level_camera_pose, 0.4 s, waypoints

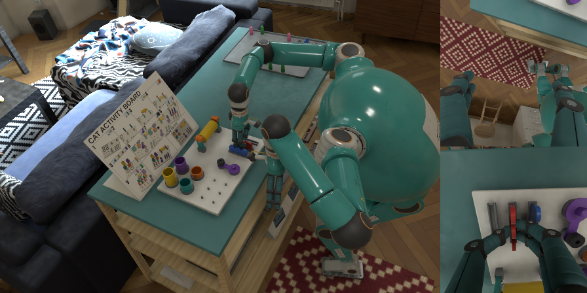R -67 1069 1031, -3 100 -3, -49 -5 -87, 2, tips 0 -10 145, 12 9 146, -12 8 147. L 41 916 693, 0 100 0, 30 0 95, 126, tips 0 75 145, 12 -74 147, -12 -74 147. Base. Camera 1923, -11 72 69, 99 14 0
R483767508497600497451495413002t500500500i500500500m500500500 L510729423500600500530500595126t500500500i500500500m500500500 B500500500

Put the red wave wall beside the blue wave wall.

R483768508497600497451495413000t500503499i500497499m500496499
